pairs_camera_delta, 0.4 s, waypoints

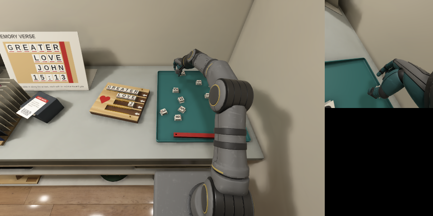R 81 -205 854, -7 48 88, -38 -83 42, 23, tips 12 15 105, 13 64 106, 6 36 62. Base. Head 0 53. Camera 634, 0 -61 -79

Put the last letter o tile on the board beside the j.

position x=+57 y=-28 z=+51 rotation rx=+2.7 ry=+7.2 rz=+10.3 grip=-1 thumb thumb_x=+0 thumb_y=-1 thumb_z=+0 index index_x=+0 index_y=+0 index_z=+0 middle middle_x=+0 middle_y=+0 middle_z=-1 | base forward=+0 left=+0 turn_left=+0.0
